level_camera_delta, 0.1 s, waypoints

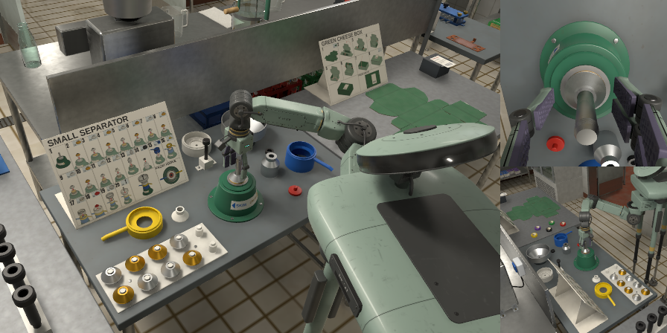R 28 964 1113, 0 100 0, -61 0 79, 66. Base. Camera 1130, 5 65 76, 100 -8 0

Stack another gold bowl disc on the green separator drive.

R463487456499501500500 B499500500
